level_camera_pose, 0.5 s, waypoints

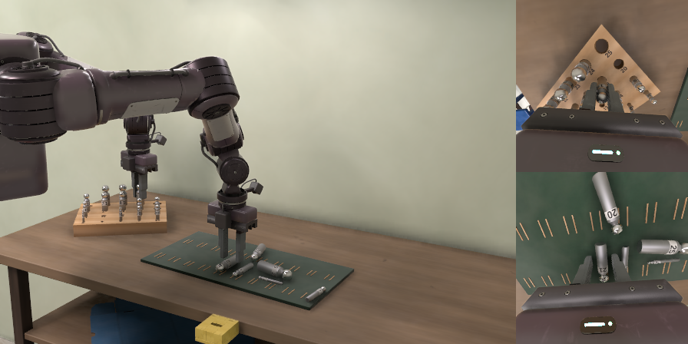R -52 550 1329, 0 100 0, 83 0 -56, 35. L -328 508 1664, -1 100 0, 74 1 -67, 18. Base. Camera 586, 0 25 97, 100 -2 0
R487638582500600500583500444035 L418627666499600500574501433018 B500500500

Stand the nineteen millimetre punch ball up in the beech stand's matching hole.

R487640582500600500583500445035 L418630666500600500574499433000 B500500499
